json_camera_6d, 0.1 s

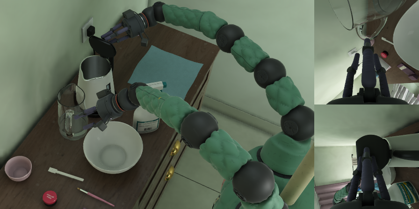R -191 -247 1760, -83 48 -27, -29 4 96, 22. L -257 52 1618, -83 35 44, 55 33 77, 45. Camera 2338, 10 -61 -78
{"right": {"position": [-0.191, -0.247, 1.760], "rotation": [-0.472, -0.875, -0.107, -0.292, 0.040, 0.956], "gripper": 0.022}, "left": {"position": [-0.257, 0.052, 1.618], "rotation": [-0.128, -0.875, 0.468, 0.547, 0.331, 0.769], "gripper": 0.045}}

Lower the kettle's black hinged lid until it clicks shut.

{"right": {"position": [-0.192, -0.246, 1.761], "rotation": [-0.473, -0.874, -0.110, -0.289, 0.037, 0.957], "gripper": 0.000}, "left": {"position": [-0.261, 0.061, 1.630], "rotation": [-0.021, -0.794, 0.608, 0.465, 0.530, 0.709], "gripper": 0.049}}
